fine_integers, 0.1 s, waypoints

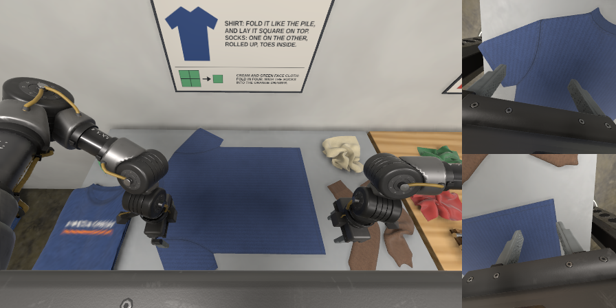R 290 -331 982, 0 0 -100, -100 0 0, 59. L 301 201 982, 0 0 -100, 100 0 0, 110. Base. Head 0 54. Camera 123 0 1622, 58 0 -81, 0 -100 0
28955,-33059,98229,-22183,22238,41,5907,30063,20074,98184,-22156,-22228,33,11000,0,0,0,11,9497

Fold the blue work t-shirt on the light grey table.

28863,-33057,97824,-22132,22281,-43,5907,29521,20027,97927,-22160,-22236,42,11000,0,0,0,143,9381
